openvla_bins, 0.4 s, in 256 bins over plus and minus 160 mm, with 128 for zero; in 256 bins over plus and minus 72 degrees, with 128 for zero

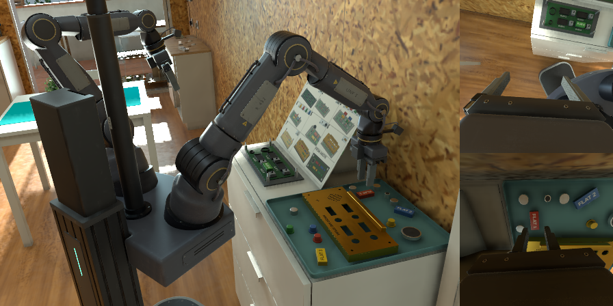R 401 76 1208, 6 90 43, 31 39 -87, 33. L -199 -245 1419, 35 80 49, 31 39 -87, 110. Base. Camera 1493, -7 -90 -43

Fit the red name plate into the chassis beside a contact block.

132 131 132 128 131 129 76 128 128 128 128 128 128 255 128 128 128
